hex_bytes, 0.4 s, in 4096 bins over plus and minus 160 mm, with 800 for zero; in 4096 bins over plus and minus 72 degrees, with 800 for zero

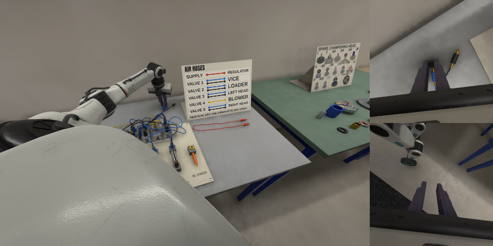R 468 314 -266, -24 94 24, 71 0 71, 27. L -139 493 670, 3 97 25, 99 0 -12, 14. Base. Head 45 45. Camera 510, 0 71 71, 100 0 0

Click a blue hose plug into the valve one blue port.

800800800800800800CA87D98057F4800804801FF3800800800800800
